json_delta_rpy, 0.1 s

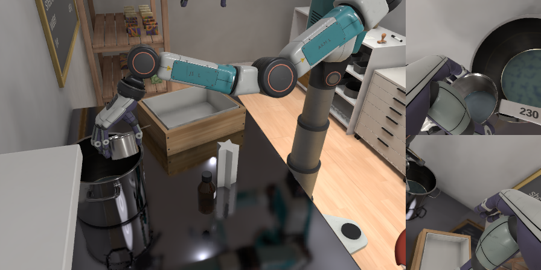R 448 58 509, 0 0 -100, 100 0 0, 93, tips 15 -10 122, 21 103 119, 4 105 123, -13 105 119, -28 101 98. L 685 366 244, -16 14 -98, -97 -23 12, 72, tips 15 -4 123, 23 -96 121, 4 -86 123, -12 -82 119, -27 -83 106. Camera 546 1017 718, -8 -82 -57, -100 10 0

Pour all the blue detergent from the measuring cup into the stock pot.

{"left": {"position": {"x": -6.5, "y": 1.6, "z": -0.1}, "rotation": {"roll": -3.1, "pitch": -2.0, "yaw": 2.1}, "grip": 0.61}}
